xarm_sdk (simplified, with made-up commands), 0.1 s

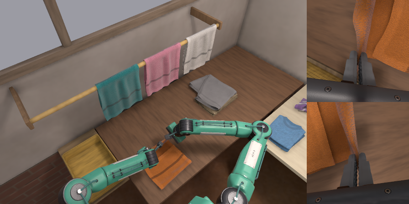R 556 -320 116, 46 18 -87, 88 4 47, 4. L 540 -134 112, 47 -13 -87, -88 -4 -47, 4. Base. Camera 34 140 1258, 53 -37 -76, -61 -79 -4
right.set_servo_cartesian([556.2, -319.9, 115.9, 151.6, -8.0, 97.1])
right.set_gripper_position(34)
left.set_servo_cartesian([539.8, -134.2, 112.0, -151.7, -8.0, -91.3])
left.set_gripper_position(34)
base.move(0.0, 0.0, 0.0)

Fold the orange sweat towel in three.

right.set_servo_cartesian([533.0, -321.9, 117.7, 150.5, -8.7, 97.7])
right.set_gripper_position(29)
left.set_servo_cartesian([517.1, -137.3, 114.0, -150.4, -8.5, -91.5])
left.set_gripper_position(31)
base.move(0.0, 0.1, 0.0)
